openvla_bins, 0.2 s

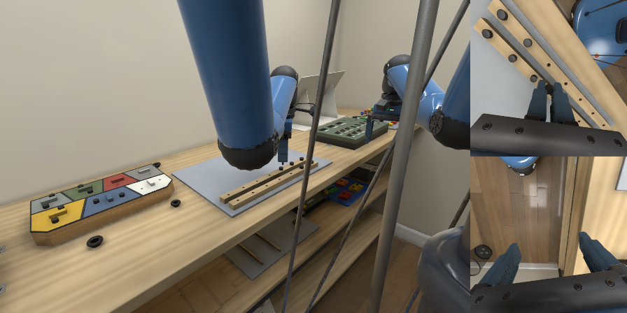R 489 -49 769, 6 92 38, -78 -19 60, 94. L 145 1 722, 7 92 38, -23 38 -90, 13. Base. Camera 364, -6 -92 -38

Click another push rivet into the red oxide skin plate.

128 128 128 128 128 128 255 87 126 127 129 140 133 0 128 128 128
